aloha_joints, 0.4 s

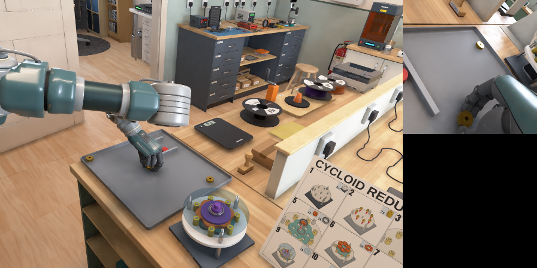R joints 80 28 -116 106 -127 97 -27, 470 -114 19, 0 0 -100, 43 -90 0, 19, tips 15 30 124, 24 64 126, 6 63 125, -10 40 64, -21 39 58. Torso joints 771. Base. Camera -46 -775 659, 65 56 -51, 70 -70 12
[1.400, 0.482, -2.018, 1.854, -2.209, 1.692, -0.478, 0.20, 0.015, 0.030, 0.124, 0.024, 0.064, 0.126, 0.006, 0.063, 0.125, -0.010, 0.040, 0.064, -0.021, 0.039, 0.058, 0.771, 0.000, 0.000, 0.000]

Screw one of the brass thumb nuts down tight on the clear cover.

[1.464, 0.570, -2.011, 1.961, -2.198, 1.707, -0.508, 0.03, 0.017, 0.045, 0.120, 0.022, 0.054, 0.123, 0.006, 0.057, 0.123, -0.010, 0.040, 0.059, -0.020, 0.039, 0.055, 0.771, 0.000, 0.000, 0.000]
